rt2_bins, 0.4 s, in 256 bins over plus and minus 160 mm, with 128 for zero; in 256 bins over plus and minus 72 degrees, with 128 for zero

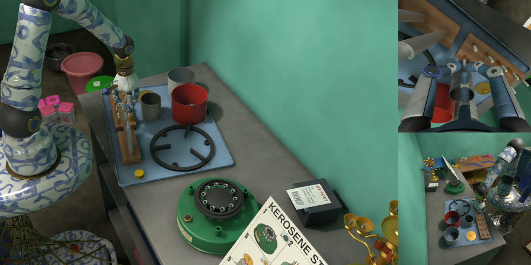R 378 220 105, 0 0 -100, -8 100 0, 12, tips 0 -16 146, 11 6 146, -11 7 146. Base. Camera 284 -960 1052, 22 70 -68, 96 -26 4

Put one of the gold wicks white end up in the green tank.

0 128 128 110 128 128 128 246 128 132 128 124 126 128 133 125 128 128 128 128
